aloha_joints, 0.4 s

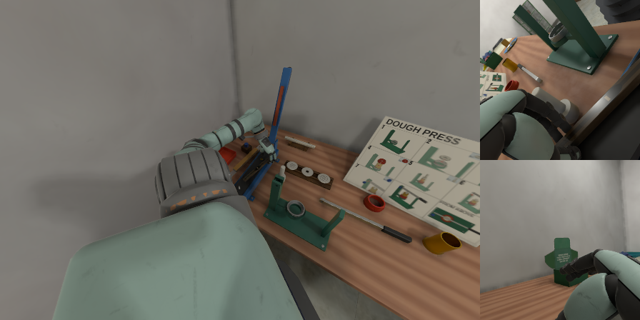R joints -17 41 7 119 58 -15 43, 429 -347 193, 64 60 -47, 76 -48 43, 81, tips 13 -10 103, 18 89 104, 3 90 105. L joints -2 56 15 79 126 -106 -53, 327 514 75, 0 0 -100, -38 93 0, 16, tips 13 -25 105, 19 -54 105, 3 -54 105. Torso joints 296. Base. Head 68 46. Camera 58 75 643, 20 64 -74, 93 -37 -7
[-0.043, 0.981, 0.262, 1.378, 2.202, -1.848, -0.932, 0.20, 0.013, -0.025, 0.105, 0.019, -0.054, 0.105, 0.003, -0.054, 0.105, -0.304, 0.713, 0.130, 2.076, 1.011, -0.254, 0.742, 1.00, 0.013, -0.010, 0.103, 0.018, 0.089, 0.104, 0.003, 0.090, 0.105, 0.296, 0.000, 0.000, 0.000, 1.194, 0.808]

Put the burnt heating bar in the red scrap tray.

[-0.169, 0.969, 0.315, 1.509, 2.203, -1.813, -0.917, 0.30, 0.013, -0.022, 0.104, 0.018, -0.057, 0.105, 0.003, -0.057, 0.105, -0.305, 0.714, 0.130, 2.077, 1.011, -0.253, 0.741, 1.00, 0.013, -0.010, 0.103, 0.018, 0.089, 0.104, 0.003, 0.090, 0.105, 0.296, 0.000, 0.000, 0.000, 1.192, 0.808]
